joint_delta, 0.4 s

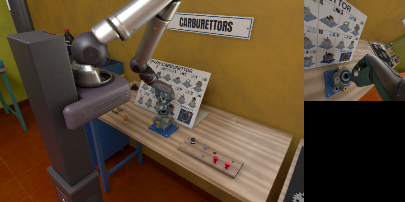R joints 32 58 35 136 49 -63 -21, 387 -54 154, 0 0 -100, 71 -71 0, 0, tips 15 37 124, 16 59 125, 7 44 68, -10 41 61, -21 40 55. Torso joints 913. Base. Camera -316 -592 657, 66 58 -48, 65 -76 -2

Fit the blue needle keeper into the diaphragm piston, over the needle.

R494514497494491492510501t500502499i500498499m500500501r500500500l500500500
